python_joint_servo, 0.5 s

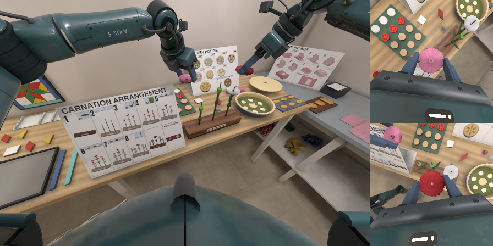R joints 110 50 -92 85 -69 76 -16, 557 -212 355, 30 40 -86, 80 -60 0, 60. L joints 107 18 -94 80 -87 67 26, 583 -7 311, 40 -30 -87, -61 -80 0, 60. Torso joints 455. Base. Head 0 46. Camera 110 0 534, 70 0 -72, 0 -100 0
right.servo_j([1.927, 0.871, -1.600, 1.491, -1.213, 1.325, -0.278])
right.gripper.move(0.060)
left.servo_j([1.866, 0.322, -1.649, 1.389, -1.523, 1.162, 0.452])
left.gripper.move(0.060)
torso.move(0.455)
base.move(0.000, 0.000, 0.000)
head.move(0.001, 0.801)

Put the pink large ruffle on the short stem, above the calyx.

right.servo_j([1.927, 0.872, -1.600, 1.492, -1.213, 1.324, -0.277])
right.gripper.move(0.051)
left.servo_j([1.775, 0.277, -1.743, 1.580, -1.716, 1.045, 0.733])
left.gripper.move(0.051)
